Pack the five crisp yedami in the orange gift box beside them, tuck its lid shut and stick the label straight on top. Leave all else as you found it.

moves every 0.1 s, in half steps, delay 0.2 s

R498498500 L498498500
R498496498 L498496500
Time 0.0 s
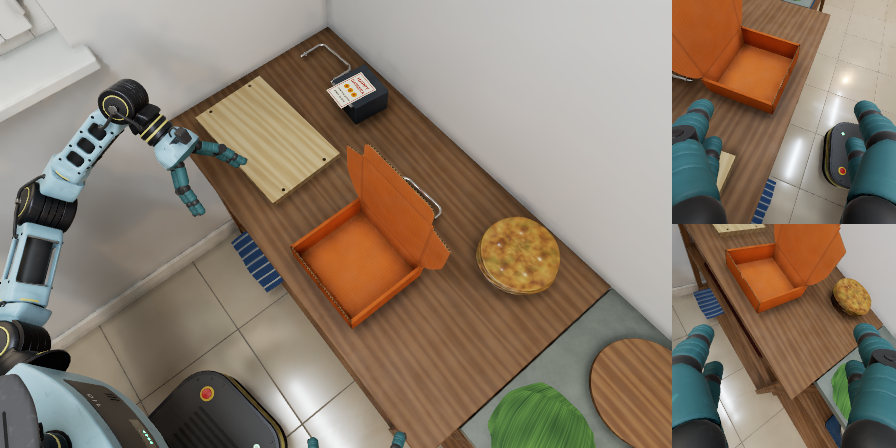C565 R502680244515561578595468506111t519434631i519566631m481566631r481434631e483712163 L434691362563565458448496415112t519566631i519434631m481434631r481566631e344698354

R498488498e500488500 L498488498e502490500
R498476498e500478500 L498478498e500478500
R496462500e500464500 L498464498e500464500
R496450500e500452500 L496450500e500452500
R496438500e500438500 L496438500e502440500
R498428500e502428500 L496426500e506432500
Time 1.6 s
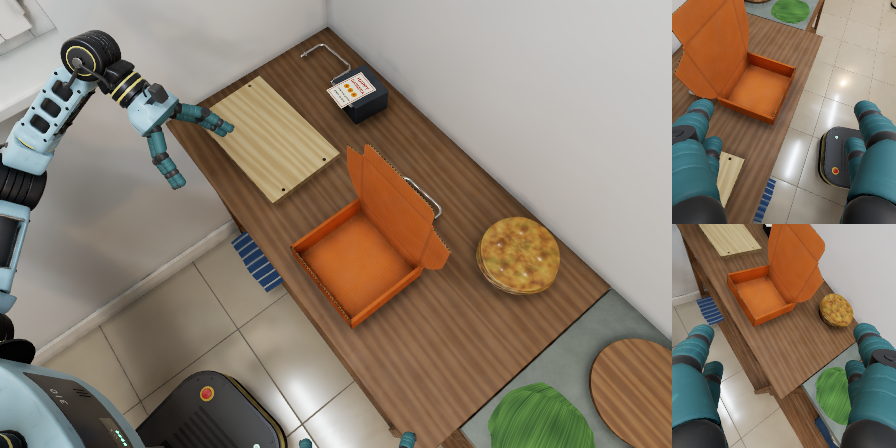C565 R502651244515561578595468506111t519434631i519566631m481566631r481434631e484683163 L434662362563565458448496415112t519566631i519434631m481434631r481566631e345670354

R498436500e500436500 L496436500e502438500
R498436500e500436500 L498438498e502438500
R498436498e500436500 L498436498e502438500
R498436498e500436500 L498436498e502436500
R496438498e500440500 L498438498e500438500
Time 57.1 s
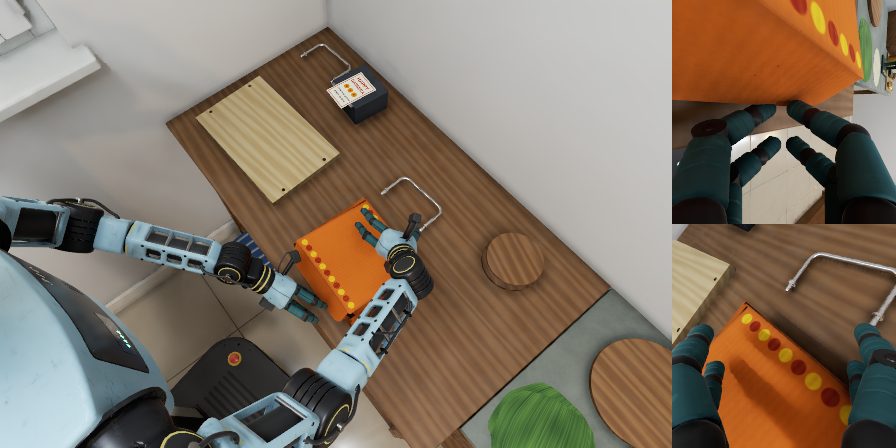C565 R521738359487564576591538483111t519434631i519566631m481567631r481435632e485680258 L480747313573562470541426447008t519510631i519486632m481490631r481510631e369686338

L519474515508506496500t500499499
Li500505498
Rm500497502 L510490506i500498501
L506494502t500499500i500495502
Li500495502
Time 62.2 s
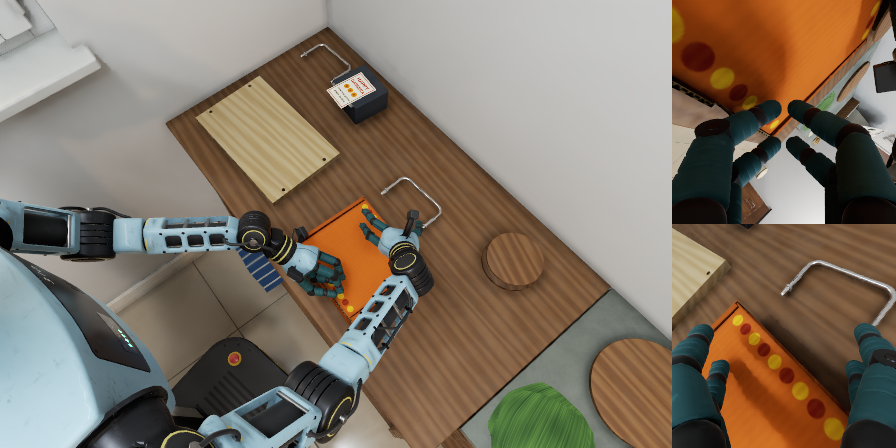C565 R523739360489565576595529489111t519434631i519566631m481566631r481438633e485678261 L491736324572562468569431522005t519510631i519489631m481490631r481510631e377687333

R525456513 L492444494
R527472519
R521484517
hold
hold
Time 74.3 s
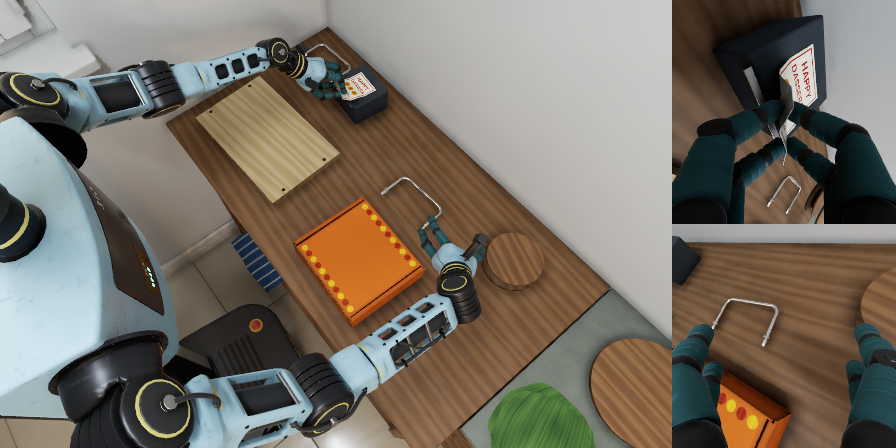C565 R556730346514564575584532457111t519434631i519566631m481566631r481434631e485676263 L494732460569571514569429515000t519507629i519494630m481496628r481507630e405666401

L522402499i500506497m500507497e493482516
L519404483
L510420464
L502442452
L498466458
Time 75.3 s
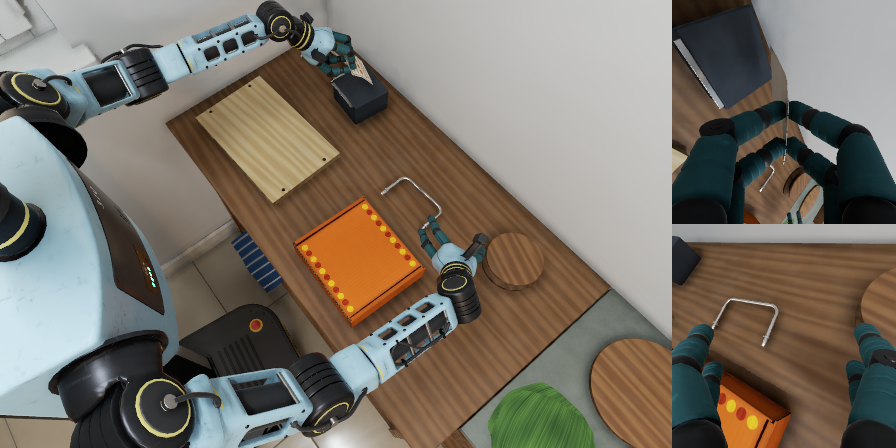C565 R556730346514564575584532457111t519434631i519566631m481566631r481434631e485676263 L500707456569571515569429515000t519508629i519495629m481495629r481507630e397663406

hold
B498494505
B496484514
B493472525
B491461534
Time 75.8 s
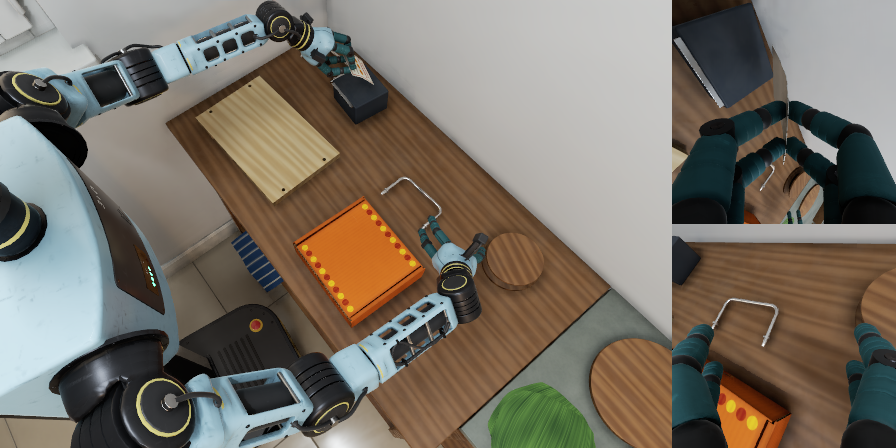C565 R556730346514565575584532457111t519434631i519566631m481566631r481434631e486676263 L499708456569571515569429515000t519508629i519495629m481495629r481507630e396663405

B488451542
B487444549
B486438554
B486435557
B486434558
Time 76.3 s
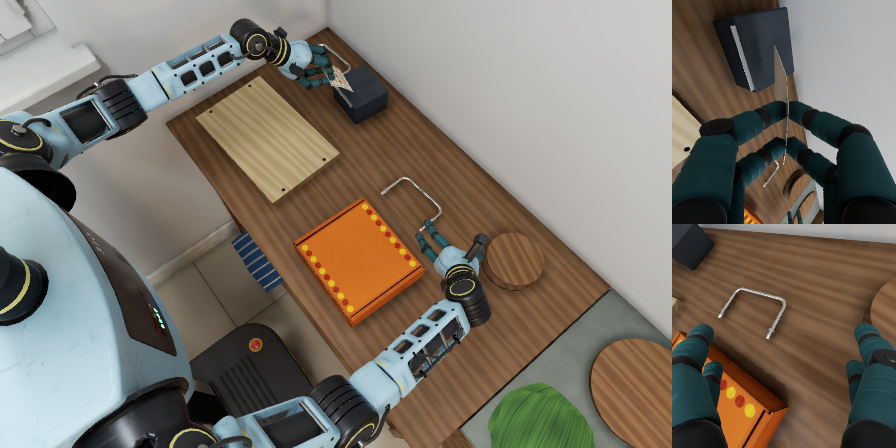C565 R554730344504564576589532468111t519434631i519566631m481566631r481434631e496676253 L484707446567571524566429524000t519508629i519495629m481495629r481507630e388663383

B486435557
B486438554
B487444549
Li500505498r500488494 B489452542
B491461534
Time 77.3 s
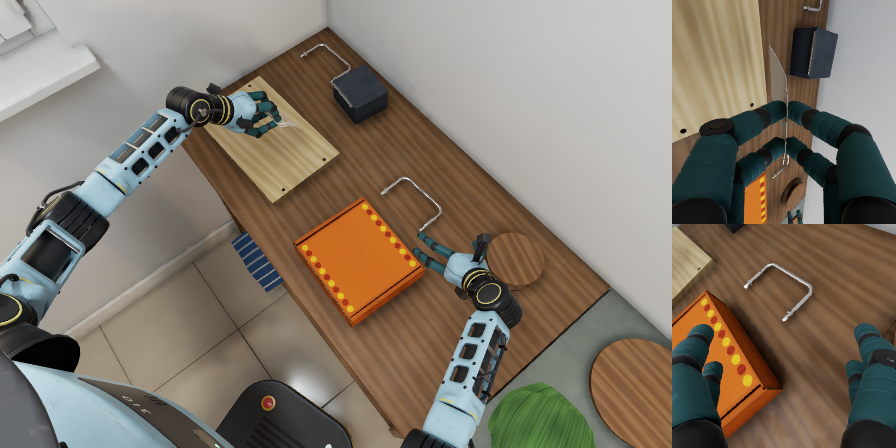C565 R553730342480564574595532498111t519434631i519566631m481566631r481434631e525676238 L454707416556571544556429544000t519508629i519495629m481495629r481507630e383663327

hold
hold
hold
hold
hold
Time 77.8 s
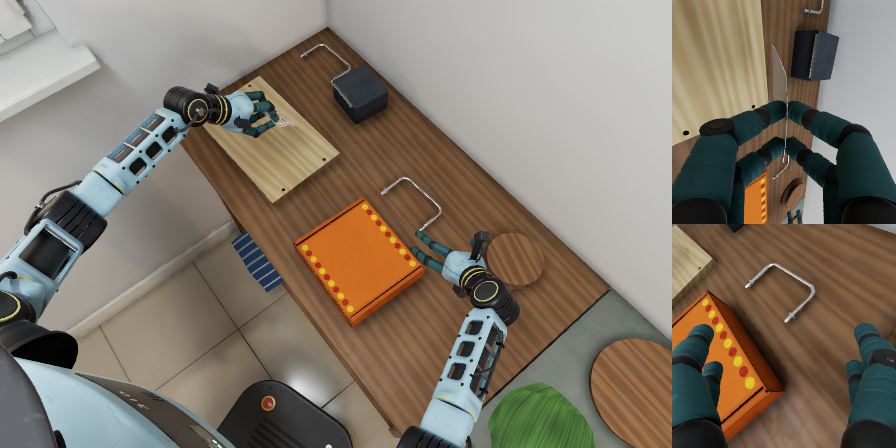C565 R552730343480565574595532498111t519434631i519566631m481566631r481434631e525676237 L453708417556571544555429544000t519508629i519495629m481494630r481507630e383663327

hold
R492496494498504504500t500510500i500490500m500490500r500510500 L511500480500502500500
R487494487496510510500t500512500i500488500m500488500r500512500 L524500461498504498500m500508496
R477490477491518520500t500511500i500488500m500488500r500512500 L543502432496508498500
R469488471489524528500t500511500i500489500m500489500r500511500 L560504409496510498500
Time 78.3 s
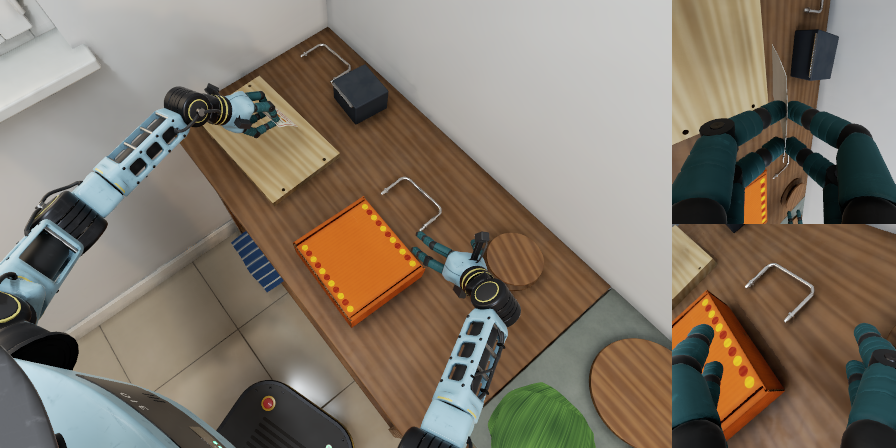C565 R552730343480565574595532498111t519436631i519565631m481565631r481436631e525676237 L453708416556571543555429544000t519508629i519495629m481494630r481507630e382663327

R461486468486528533500t500511500i500489500m500489500r500511500 L571506391494512496500m500508497
R458486466486530535500t500511500i500489500m500489500r500511500 L580506382494514496500
R458486466486532537500t500511500i500489500m500489500r500511500 L582506378492514496500
R456486466484532537500t500511500i500489500m500489500r500511500 L584508376492516496500
R456486466484532537500t500511500i500489500m500489500r500511500 L582508376492516496500
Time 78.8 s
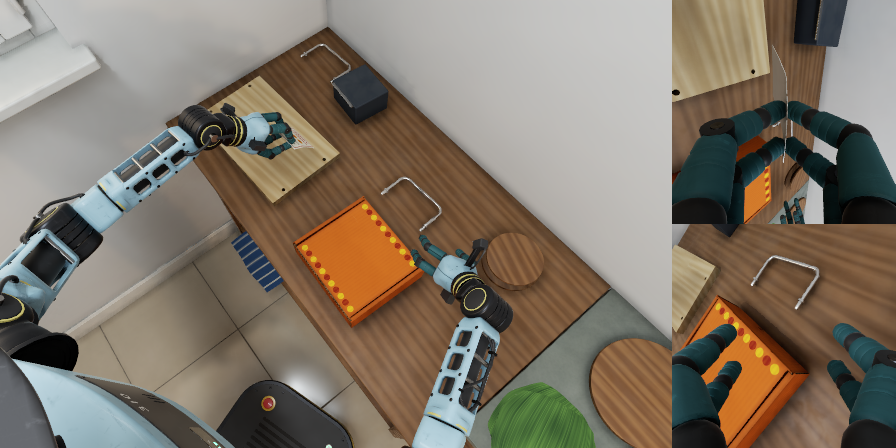C565 R546728338480567572586547481076t519455631i519547631m481547631r481454631e522681230 L465709400559571538557429542000t519508629i519495629m481495630r481507630e379667323

R456486466484532537500t500512500i500489500m500489500r500511500 L584506376494516494500
R458486464484532537500t500512500i500488500m500488500r500512500 L582506376494514494500
R456486464484532537500t500513500i500488500m500488500r500512500 L582506376494514496500
R456486464484532537500t500513500i500487500m500487500r500513500 L582510376492514496500
R456484466484532537500t500506500i500487500m500487500r500513500 L582512376492516496500e544534468
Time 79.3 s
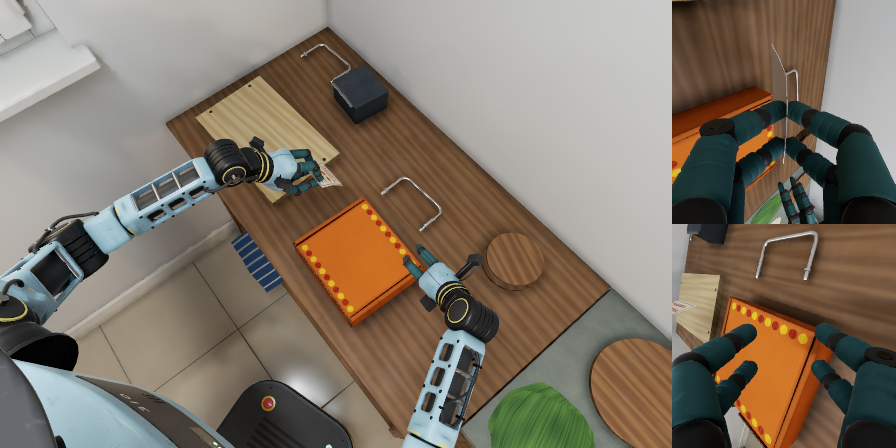C565 R538726331478569569565563458043t519472632i519532632m481532632r481469631e516686224 L481710376565570529559429539000t519508629i519495630m481495630r481507630e381672318

R458486466484532535500t500506500i500494500m500494500r500506500 L580516380494514496500m500508496e546534466
R461486468484530533500i500493499m500494499r500506499 L575518387494514496500
R467488474489524528500t500505498i500495498m500495498r500505498 L562514407496512496500
R475492481491518522500t500507497i500490496m500490496r500510496 L545512430
Rt500501500i500498500m500498500r500502500 L526508457
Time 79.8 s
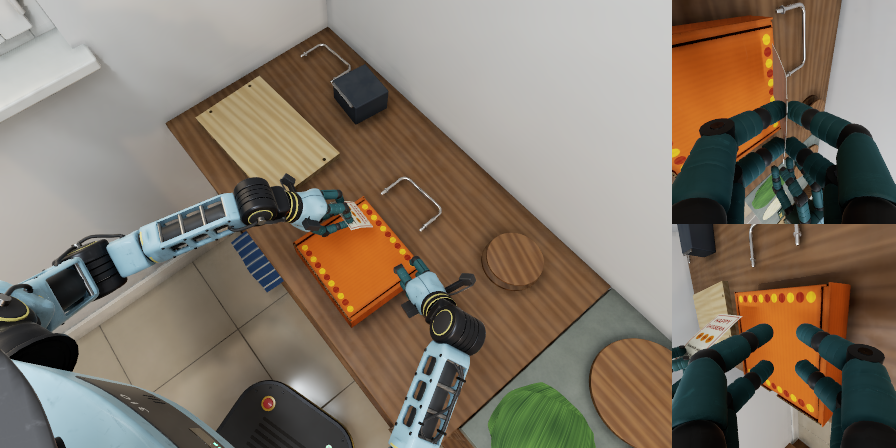C565 R529723325476571567537570439017t519485632i519518632m481518632r481483631e509689219 L497713353569570520561430537000t519508629i519495629m481495629r481507630e389679312

R492498494t500498501 L513504479498502498500
hold
hold
R498498498
hold
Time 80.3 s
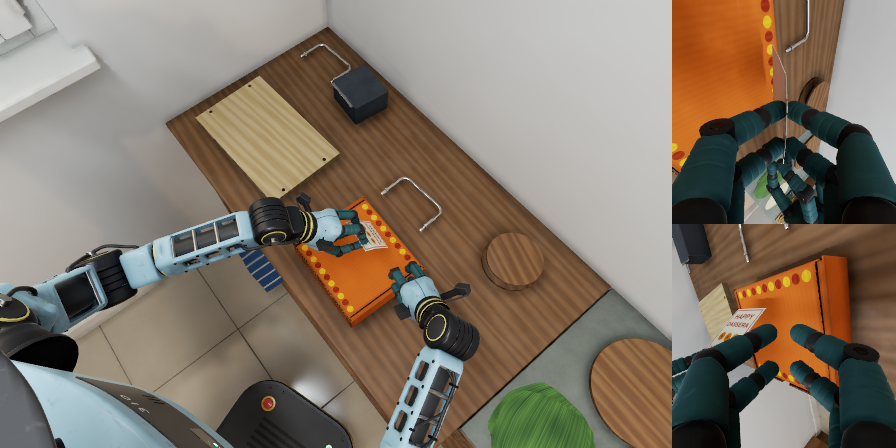C565 R526722322475571566526571434010t519486631i519513631m481513631r481487631e505690218 L503715344570569516561429536000t519508629i519495630m481495629r481507630e392681309

hold
hold
L498500500
R500500498
L498500500
L498500500
R500498498
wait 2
R495498514 L498512498
R491496530 L498524498t500496498
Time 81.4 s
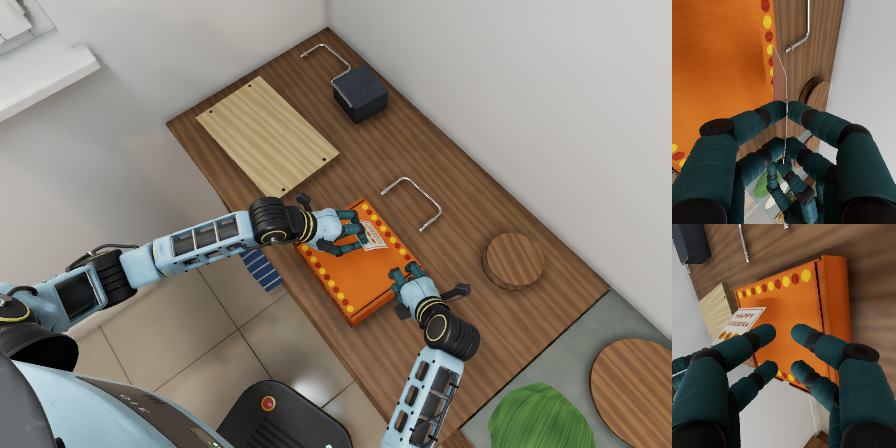C565 R526722322475571566526571434011t519486631i519514631m481514631r481487631e506690218 L503715344571569516561429536000t519508629i519495630m481495629r481507630e392681309

R486496547 L496538496
R481494555 L494544496
R481494561 L490542492t500497499
R481496561500502500500 L486538489502500498500
R479498559 L485534487
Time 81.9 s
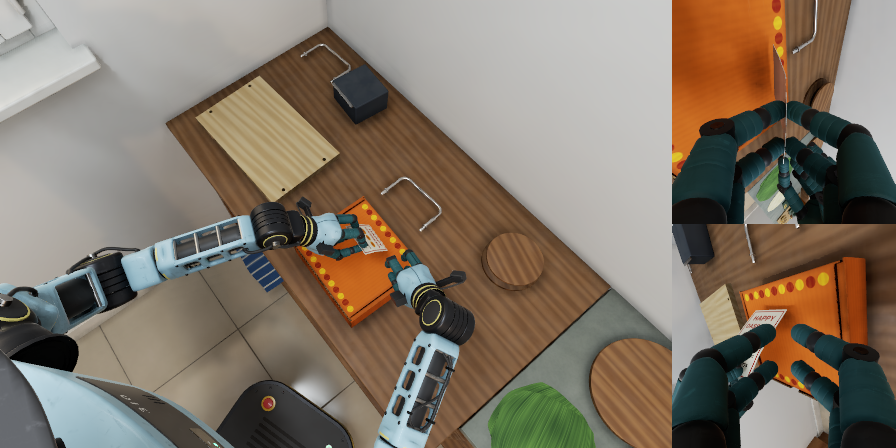C565 R525722330475571566526570434011t519486631i519514631m481514631r481487631e506689223 L503721344571569516561429536000t519507629i519495630m481495629r481507630e392681308

R477500557 L483532487
R473502555 L483530487502500498500
R471506555 L483530487
R468510551 L485530487502500496500i500505498
R466516544 L485530487
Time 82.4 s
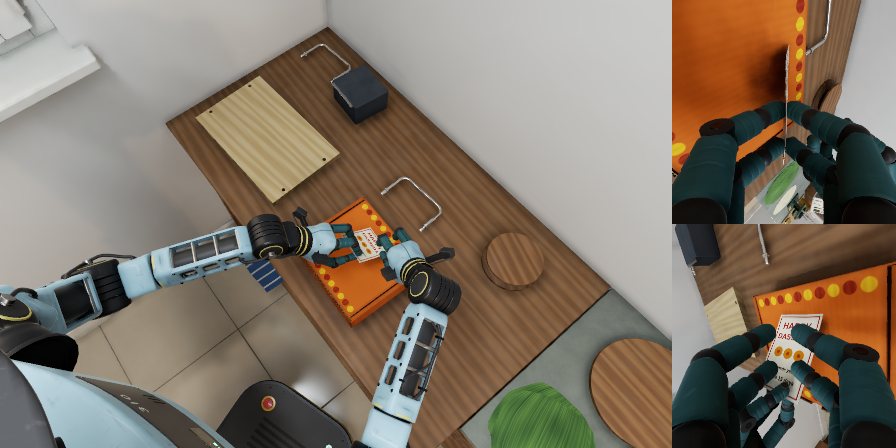C565 R520722341475571566525570434011t519486631i519514631m481514631r481487631e505686233 L500728342571568517560428535000t519508629i519495630m481495629r481507630e390683306

R468522537 L485530487502500496500
R471530527 L485528487
R475536517 L487526487502500498500
R479540511 L490522490502500498500
R486542505
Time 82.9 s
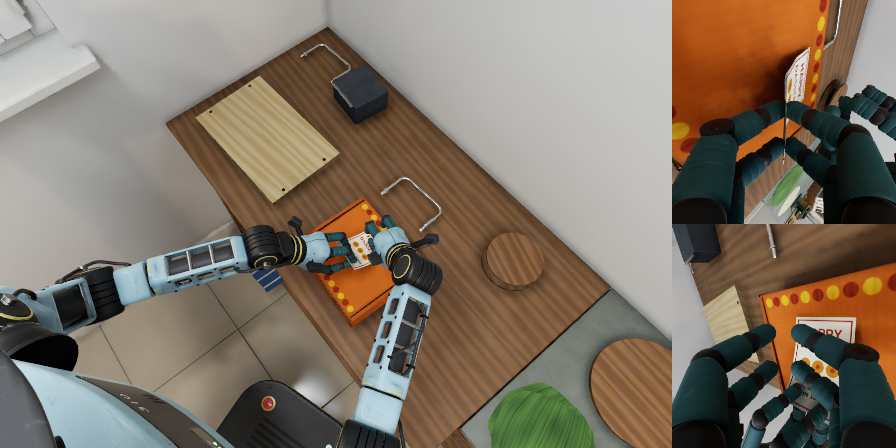C565 R514727350475571566525570434011t519486631i519514631m481514631r481487631e504682241 L497734340573566517559427534000t519508629i519495630m481495629r481507630e387684303

R490544500 L496508496
R494544496
R496544496
R496542496
R496538496
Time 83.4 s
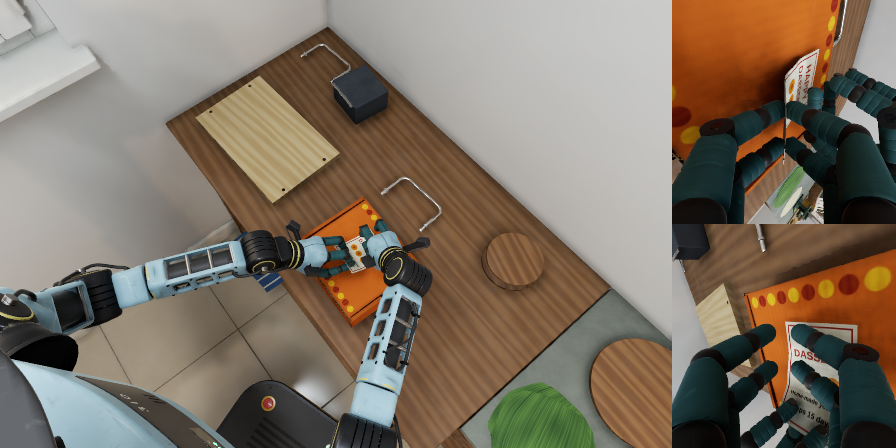C565 R512735351475571566525571434011t519486631i519514631m481514631r481487631e502681243 L496736339573566518558426534000t519508629i519495630m481495629r481507630e386684302

R498526496
hold
Ri500504501m500504502 Li500506497
Ri500506502m500507503
Ri500508503m500508503
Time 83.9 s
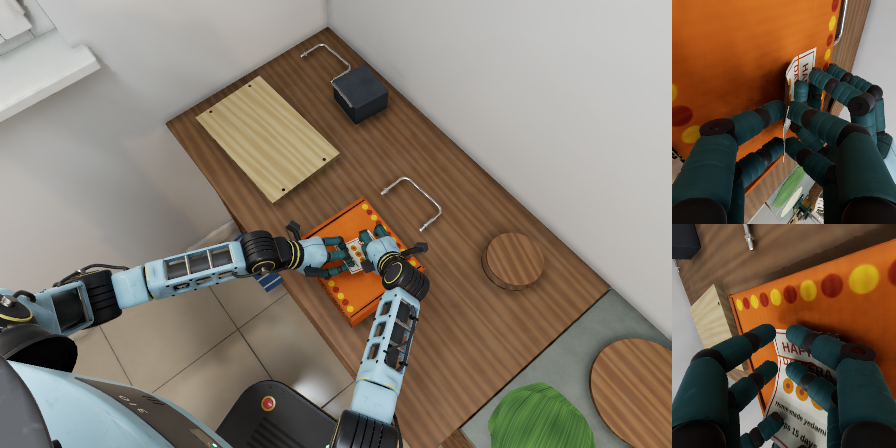C565 R512740351475571566525571434007t519486631i519509629m481509629r481487631e503680244 L496736339573566518558426534000t519507629i519494630m481495629r481507630e386684302

Ri500509503m500510503 Li500507497
Ri500510504m500511504 Lt500498499i500505498m500506497r500491496
Ri500511504m500512504 Lt500499500i500502499m500502499r500497499
Ri500512504m500513504 Lt500501500i500499500m500499500r500501500
Ri500512504m500514504 Lt500503500i500497500m500497500r500503500
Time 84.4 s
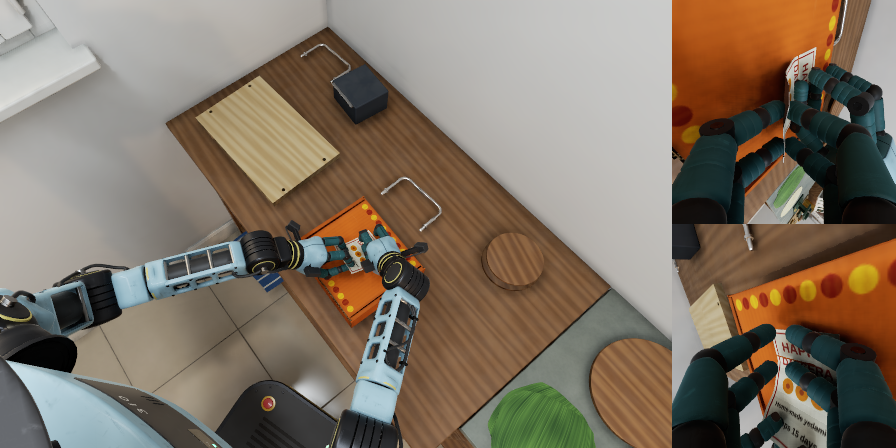C565 R512740351475571566525571434007t519486631i519509629m481509629r481487631e503680244 L496736339573566518558426534000t519507629i519494630m481495629r481507630e386684302

Ri500513504 Lt500505500i500495500m500495500r500505500
R498508496i500514504m500515505 Lt500512501i500486500m500486501r500513500
Ri500514504m500516505 Lt500510502m500484501
Ri500515504 Li500491501m500485501r500509501
Ri500515504m500516504 Lt500503501m500489500
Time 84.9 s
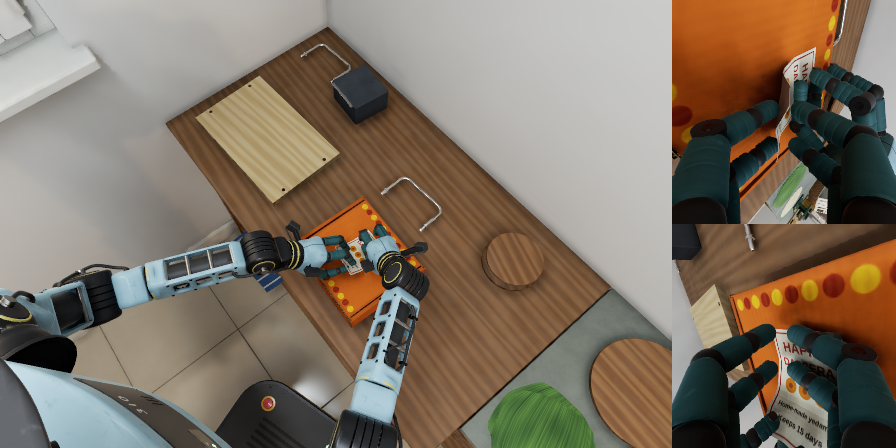C565 R512740351475571566525571434008t519486631i519511630m481511630r481487631e503680244 L496736339573566518558426534014t519516630i519485630m481486630r481514630e386684302

Ri500516504m500517504
hold
Ri500516504m500517504 Lm500498499
Ri500517505m500518504 Lm500500499
Lm500501500
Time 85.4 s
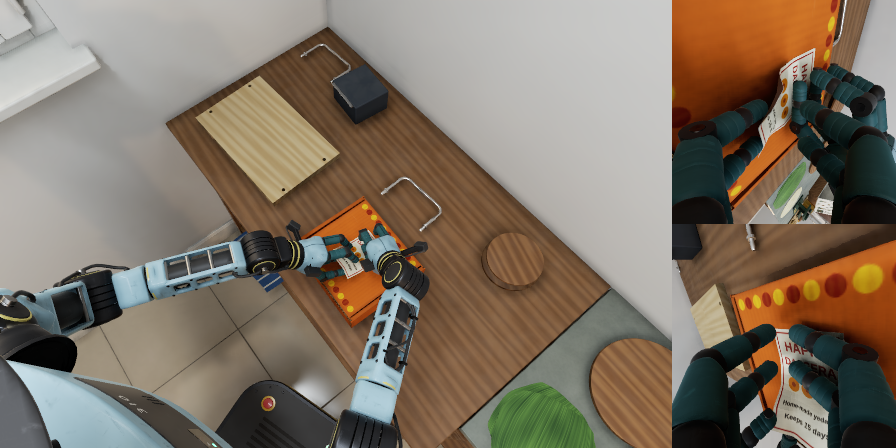C565 R512740351475571566525571434009t519486631i519512630m481512630r481487631e503680244 L496736339573565518558426534025t519520631i519479631m481473631r481521631e386684302

Ri500517505m500518504 Lm500502500
Ri500517504m500518504 Lm500503500
Ri500518504 Lm500503500
Rm500518504 Lm500503500
Lm500503500
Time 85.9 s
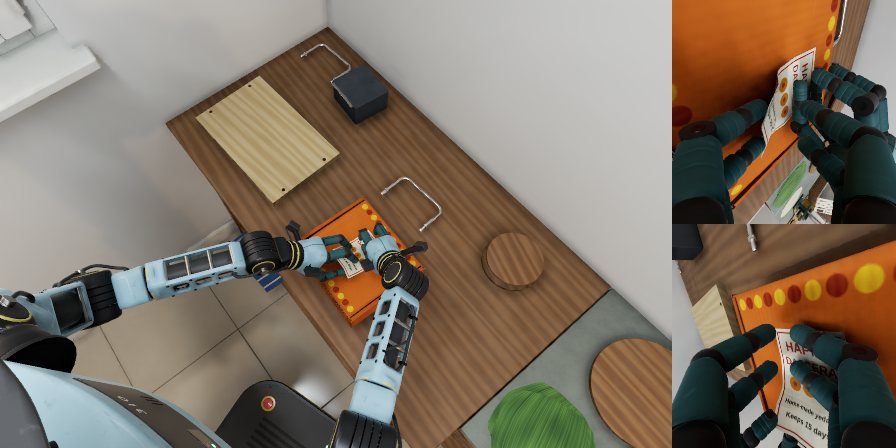C565 R512740351476570567525571434010t519486631i519513631m481513631r481487631e503680244 L496736339573565518558426534025t519520631i519479631m481476631r481521631e386684302

Ri500518504
Ri500519504m500518503 L500500498
L492500494
Rm500519503 L483498485
Ri500519504 L467498476
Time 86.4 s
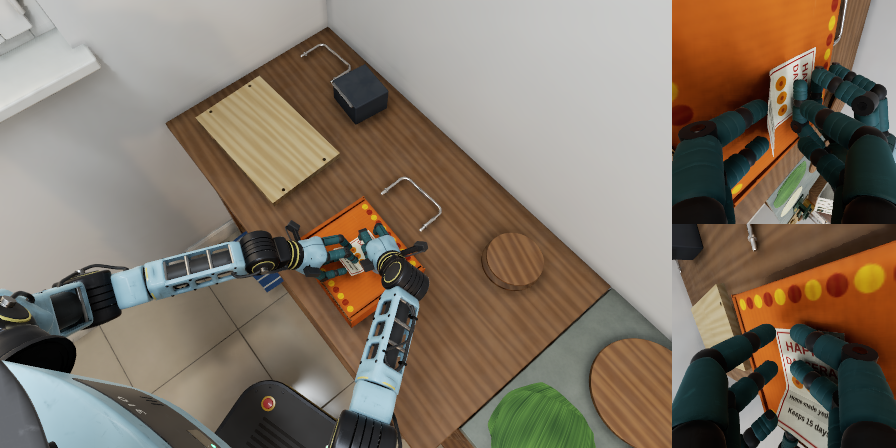C565 R512739351475570567525571434011t519486631i519513631m481513631r481487631e503680244 L496736339573566518558426534025t519520631i519479631m481479631r481521631e386684302

L455496472502504500500
Ri500519504 L448498492506514500500
L445498519510528502500
Ri500520504 L448500550514538505500
L449500568516544505500
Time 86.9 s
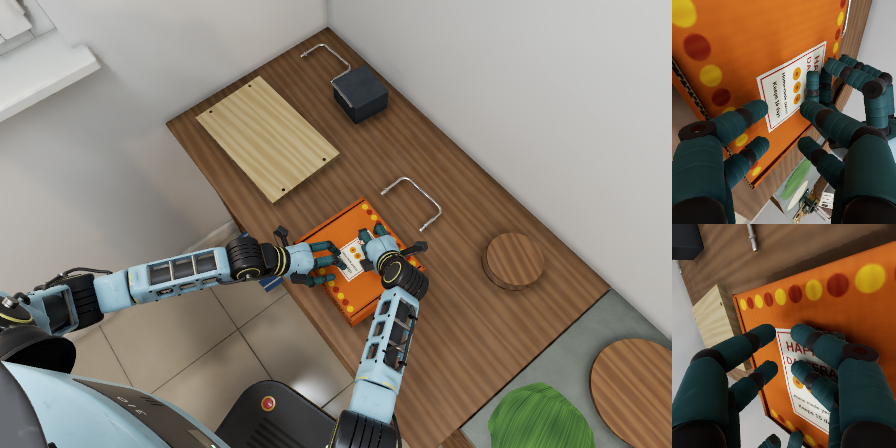C565 R512739351476570567525571434011t519486631i519513631m481514631r481487631e503680244 L488736335574565516559425530025t519520631i519479631m481479631r481521631e379683300

L455506574518542505500
L465512572516538503500
R498514492 L481520555512526503500
R494512490 L496526534
R485508483 L505522516
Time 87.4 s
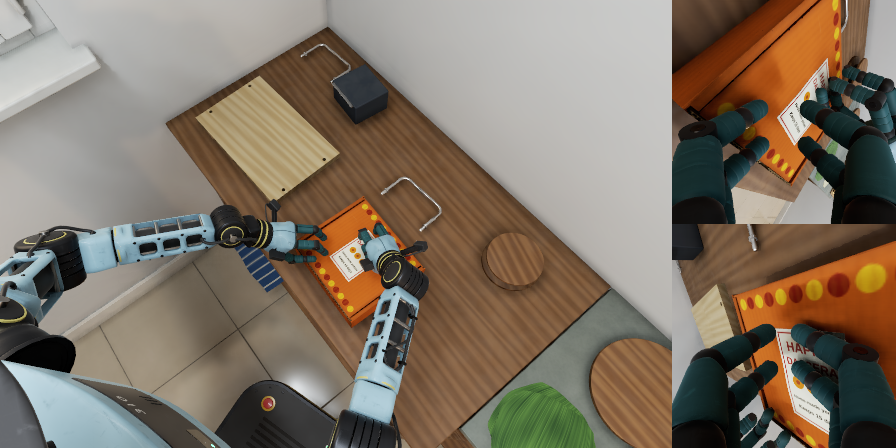C565 R512739351476570567525571434011t519486631i519514631m481514631r481487631e503680244 L480737347575567503566425505025t519520631i519479631m481479631r481521631e374672315

R473508473e487518471
R462508466 Li500496501
R456510464m500515503 Li500494501m500497501
R454512466i500516502m500513503e482522457 Li500493501m500496502
R452514466m500512503e488522455 Li500492502
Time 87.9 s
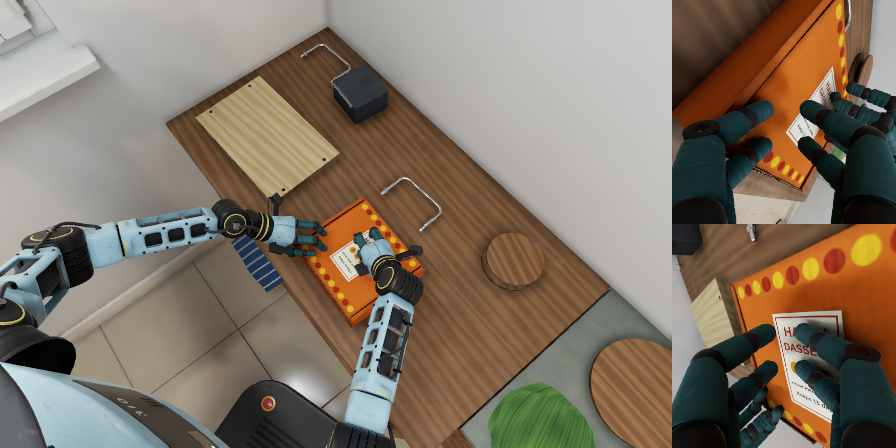C565 R508739348476571567526571434015t519486631i519517632m481518632r481487631e501683241 L480740350574567502567426501020t519520631i519484630m481482630r481521631e377672317

R450514464i500514502m500510503e488520455 Li500491502m500495502
R452512464i500513502m500509503 L502504500i500490502m500494502
R459496470i500512502 L500488502i500489502m500493502
R471478479i500511502m500508502 L500470502i500489502
R481464487i500510502 L500456500i500489502m500493502
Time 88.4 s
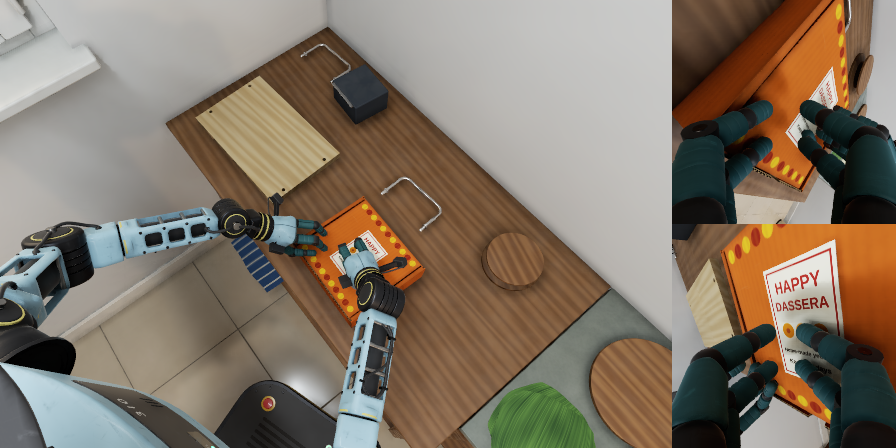C565 R500739342476571567525571434016t519486631i519518632m481518633r481487631e497687232 L480739350574567502567426501021t519520631i519483630m481482630r481521631e377672317

R488456493i500506501m500504500 L500448498i500495501m500498500
R494462494i500495499m500493498 L500458494i500503500m500502499
R498476494i500489498m500490497 Li500506499
Ri500488497 Lm500503499
Rm500494498
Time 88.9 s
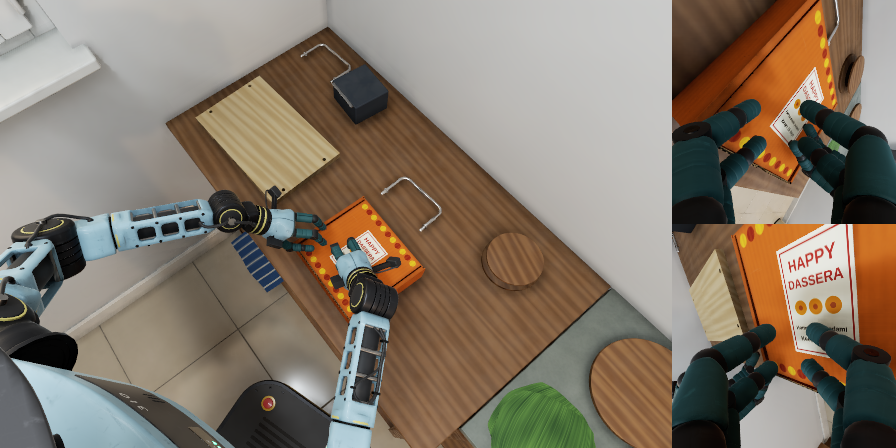C565 R496733340475571566525570434022t519486631i519525633m481522633r481487631e495688228 L480732351574567502567426501030t519520631i519474632m481476632r481521631e374669319

Ri500495499
Li500501500
hold
hold
hold
R502500496 L502500496
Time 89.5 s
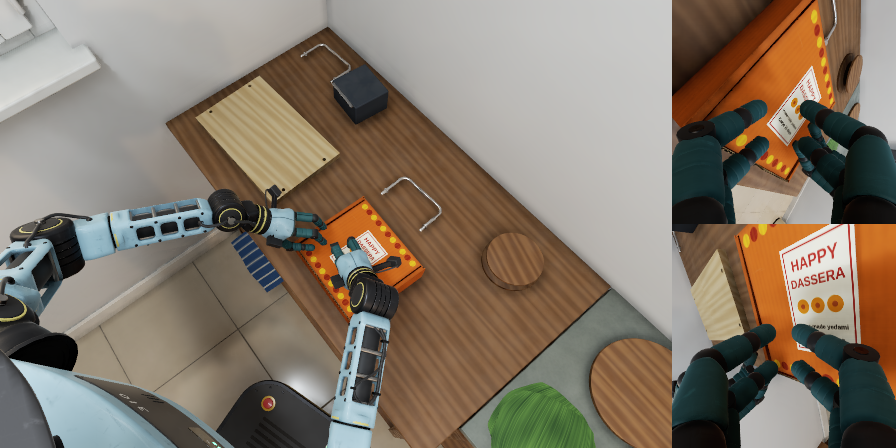C565 R496732340475571566525570434012t519486631i519514631m481514631r481487631e495688228 L480731350574567501567426501026t519520631i519479631m481479631r481521631e374668319

hold
hold
L500498496
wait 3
R501490480t500488500i500512500m500512500r500487500 L488490499t500513500i500488500m500488500r500512500
R504480460t500476500i500524500m500524500r500475500 L474480501t500518500i500483500m500483500r500517500
R505464432r500477500 L452464504m500485500
R506454410 L436452507t500508500
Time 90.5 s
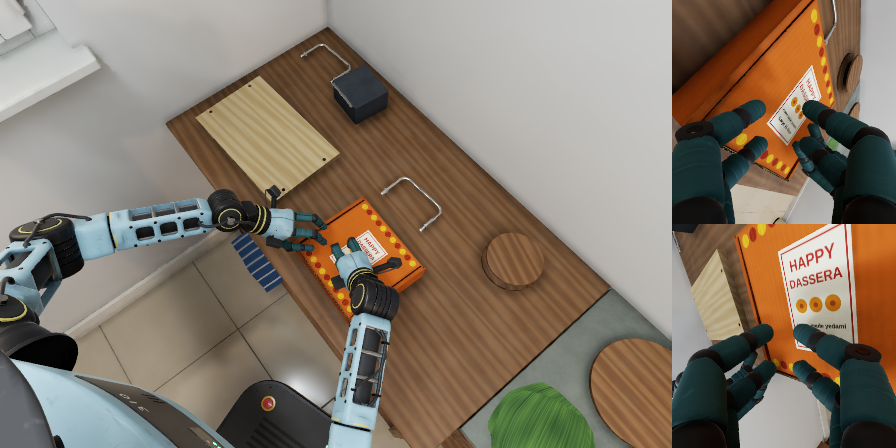C565 R497732339475571566525570434022t519480631i519518631m481519631r481482631e495688228 L479731351574567501567426501035t519526631i519474631m481474631r481525631e373668319

R507446394e498514406 L426444509
R509442386e501508400 L421442510
R509442384e503502398 L419442510
R509440384 L419440512
R507442386 L419442512498502500500
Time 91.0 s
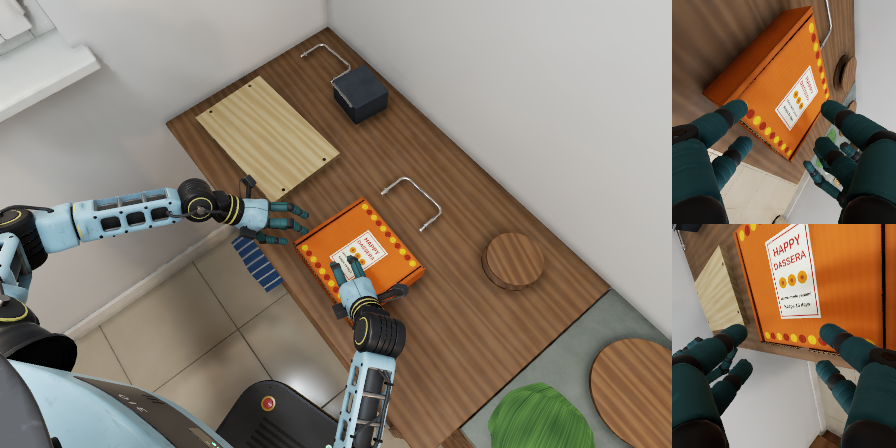C565 R498722321476571566525570434059t519462631i519537631m481538631r481462631e493691212 L466722352574567502567426501060t519538631i519462631m481463631r481537631e362661319

R507444390 L423442512
R506452406 L436452509
R505462426 L452462506
R504476454 L470476503
hold
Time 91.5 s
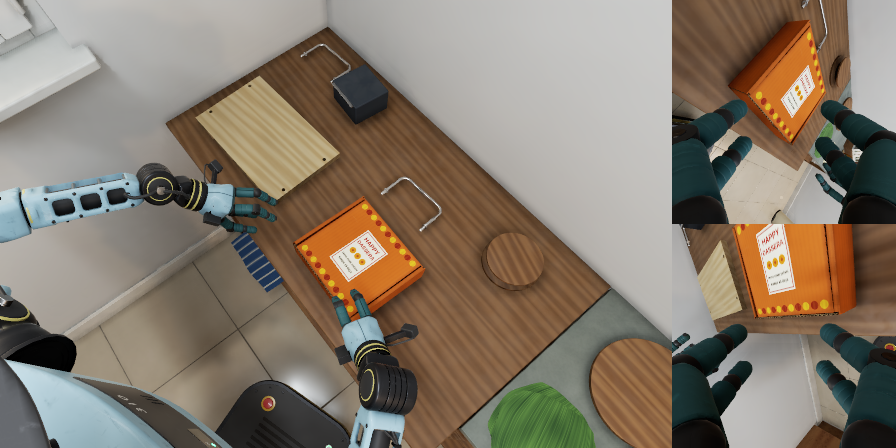C565 R500712300476571566525571434059t519462631i519538631m481538631r481462631e492689193 L451711355574567501567426501060t519538631i519462631m481463631r481537631e350647318

hold
hold
hold
hold
R500500496
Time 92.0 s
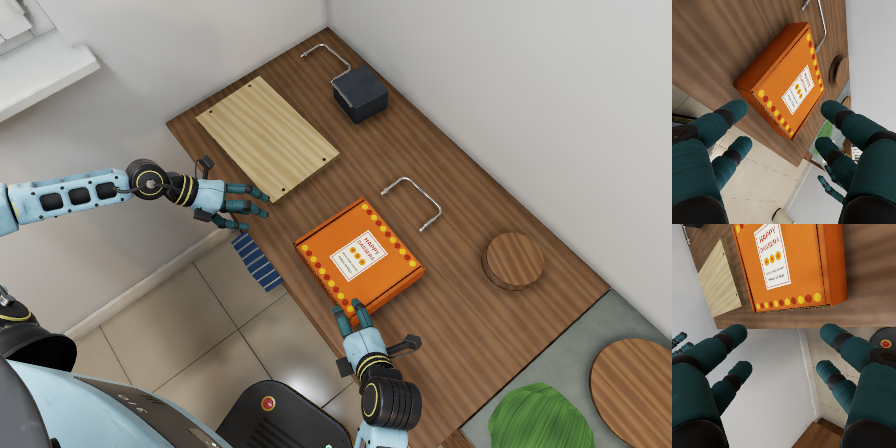C565 R500710296475571566525570434059t519462631i519538631m481538631r481462631e492688189 L448709356574567501567426501060t519538631i519462631m481463631r481537631e347644317

hold
hold
hold
hold
hold
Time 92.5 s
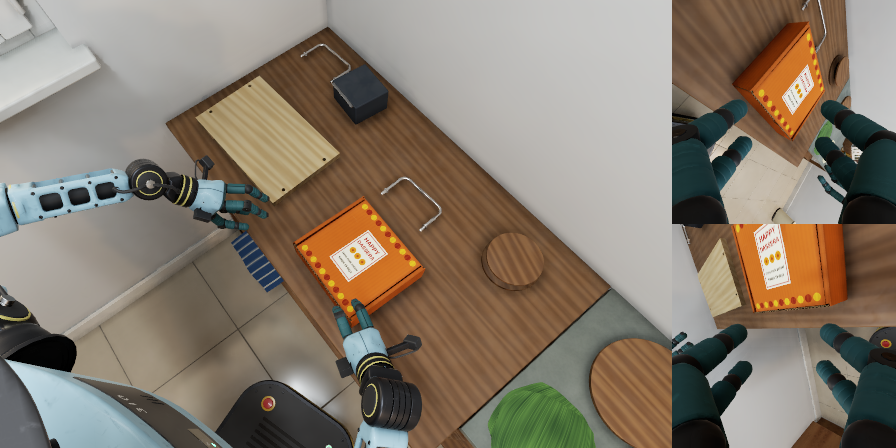C565 R500710296475571566525570434059t519462631i519538631m481538631r481462631e492688188 L448709355574567501567426501060t519538631i519462631m481463631r481537631e347644317

hold
hold
hold
hold
hold
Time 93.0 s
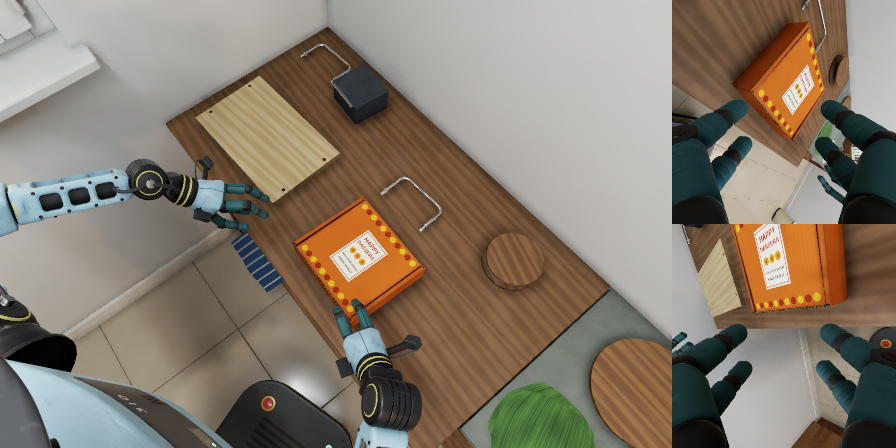C565 R500710296475571566525570434059t519462631i519538631m481538631r481462631e492688188 L448709355574567501567426501060t519538631i519462631m481463631r481537631e347644317

done
